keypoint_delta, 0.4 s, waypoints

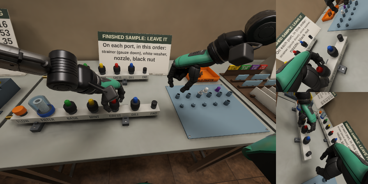R 148 236 281, 0 100 0, -81 0 59, 13, tips 15 27 124, 15 66 126, 7 43 74, -10 40 66, -22 39 59. L -75 320 264, 1 100 -1, -49 0 -87, 44, tips 15 -17 124, 24 -76 125, 6 -76 125, -10 -40 66, -21 -39 60. Base. Head -19 36. Camera 408, 3 69 72, 100 -5 0

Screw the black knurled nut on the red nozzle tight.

R498500500505499497498499503t500500500i500500500m500500500r500500500l500500500 L500502502546499489454501511t500500500i500500500m501500500r500500500l500500500 B500500500
